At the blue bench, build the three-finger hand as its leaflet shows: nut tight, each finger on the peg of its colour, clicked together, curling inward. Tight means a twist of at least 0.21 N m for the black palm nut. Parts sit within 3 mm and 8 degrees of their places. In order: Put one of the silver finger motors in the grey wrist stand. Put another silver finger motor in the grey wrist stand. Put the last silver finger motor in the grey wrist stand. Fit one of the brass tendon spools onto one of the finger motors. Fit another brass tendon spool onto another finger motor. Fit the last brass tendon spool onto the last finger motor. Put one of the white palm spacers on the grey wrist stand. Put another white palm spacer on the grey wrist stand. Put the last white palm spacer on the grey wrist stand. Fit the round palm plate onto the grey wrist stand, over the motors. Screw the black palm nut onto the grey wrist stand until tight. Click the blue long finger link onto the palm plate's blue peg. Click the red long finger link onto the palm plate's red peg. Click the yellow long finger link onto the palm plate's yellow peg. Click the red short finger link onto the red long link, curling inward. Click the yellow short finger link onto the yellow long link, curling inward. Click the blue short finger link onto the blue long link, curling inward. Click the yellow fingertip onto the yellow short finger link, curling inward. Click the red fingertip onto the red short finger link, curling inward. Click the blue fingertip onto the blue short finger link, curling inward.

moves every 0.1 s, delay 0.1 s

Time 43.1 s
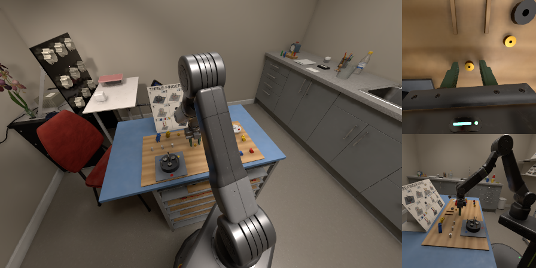C543 R491667403500600500595500531040e500537343 E531543

hold
R500499499501500500460
hold
hold
hold
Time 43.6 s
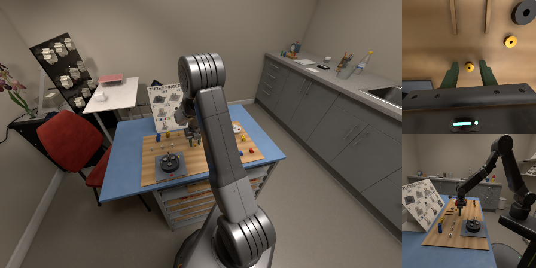C543 R491667403500600501595500531030e500538344 E531543

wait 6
R501500499
hold
hold
R498485496
R494471490
R485465477
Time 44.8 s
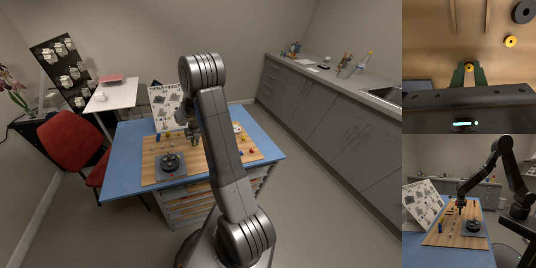C543 R491665402500600500595500531017e501536342 E531543

R476469465
R471473459
R470476456
R470477456
R470477456
